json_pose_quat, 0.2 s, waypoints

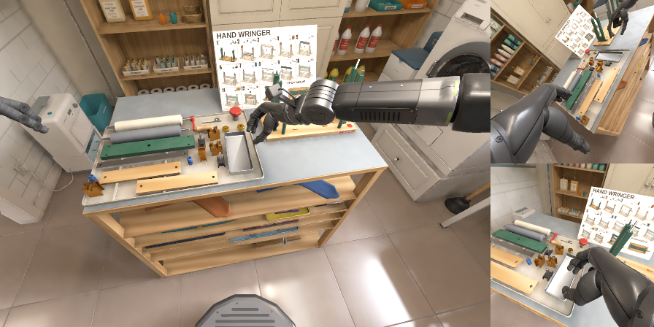R 536 -25 1003, -11 49 -87, 98 22 0, 33, tips 15 23 124, 24 71 125, 6 71 125, -10 40 67, -22 39 60. L 330 404 1163, 0 0 -100, -94 34 0, 96, tips 15 12 123, 21 -106 124, 4 -106 125, -13 -107 122, -28 -104 102. Base. Head 0 50. Camera 72 2 1437, 64 0 -77, 0 -100 0
{"right": {"position": [0.536, -0.025, 1.003], "rotation": [0.203, -0.603, -0.755, -0.161], "gripper": 0.033, "thumb": [0.015, 0.023, 0.124], "index": [0.024, 0.071, 0.125], "middle": [0.006, 0.071, 0.125], "ring": [-0.010, 0.040, 0.067], "little": [-0.022, 0.039, 0.060]}, "left": {"position": [0.330, 0.404, 1.163], "rotation": [0.001, 0.573, -0.819, -0.001], "gripper": 0.096, "thumb": [0.015, 0.012, 0.123], "index": [0.021, -0.106, 0.124], "middle": [0.004, -0.106, 0.125], "ring": [-0.013, -0.107, 0.122], "little": [-0.028, -0.104, 0.102]}, "base": [0.000, 0.000, 0.000], "head": [-0.001, 0.873]}

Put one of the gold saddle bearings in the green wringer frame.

{"right": {"position": [0.534, -0.023, 1.005], "rotation": [0.199, -0.602, -0.757, -0.158], "index": [0.024, 0.070, 0.125], "ring": [-0.010, 0.041, 0.066], "little": [-0.021, 0.039, 0.060]}, "left": {"position": [0.328, 0.406, 1.163], "rotation": [0.001, 0.576, -0.817, -0.001]}, "base": [0.008, -0.012, 0.030], "head": [0.004, 0.863]}
